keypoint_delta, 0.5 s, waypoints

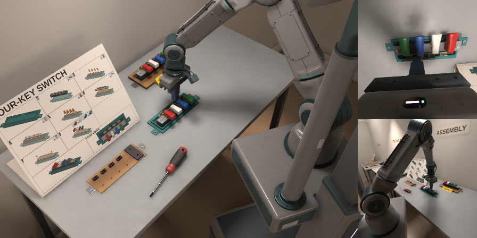R -7 1025 1024, 0 100 0, -65 0 -76, 0. Base. Camera 1076, 0 75 67, 100 -1 0

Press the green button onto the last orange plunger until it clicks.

R471505468500501501500501501 B500500500
